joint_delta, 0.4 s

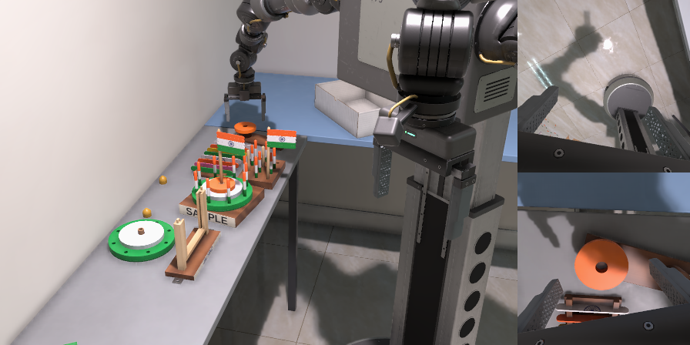R joints -5 75 -128 39 46 24 -111, -26 -813 80, 0 1 -100, -82 57 0, 110. L joints -41 137 44 104 -74 31 141, 496 394 506, 0 0 -100, 0 -100 0, 110. Torso joints 890. Base. Camera 1019 827 908, -49 -73 -47, -83 56 -2

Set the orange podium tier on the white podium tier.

R423452587403500533531480 L500500500501500500500500 B500500500
